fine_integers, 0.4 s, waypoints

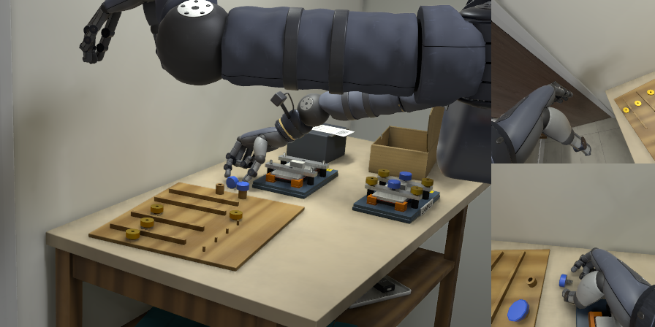R 586 -513 26, 24 49 -84, 90 -44 0, 24, tips 15 20 124, 15 74 125, 6 44 74, -10 40 66, -22 39 59. L 611 -4 358, 0 0 -100, -100 0 0, 96, tips 15 12 123, 21 -106 124, 4 -106 125, -13 -107 122, -28 -104 102. Base. Camera 72 1142 578, 28 -92 -29, -95 -30 6
58602,-51350,2618,-23311,-14559,-6951,2430,1487,1951,12395,1547,7404,12544,624,4356,7395,-973,4018,6589,-2158,3904,5912,61083,-364,35763,22218,-22210,-10,9600,1510,1199,12309,2107,-10567,12423,399,-10621,12529,-1252,-10688,12155,-2813,-10440,10220,0,0,0

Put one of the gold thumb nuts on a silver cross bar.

58984,-50629,3564,-25858,-16489,-1515,2397,1501,1960,12397,1545,7394,12542,623,4364,7413,-978,4014,6536,-2155,3904,5986,61092,-339,35746,22216,-22210,-4,9600,1510,1197,12309,2107,-10567,12423,399,-10621,12529,-1252,-10688,12155,-2813,-10440,10220,1,-2,-2
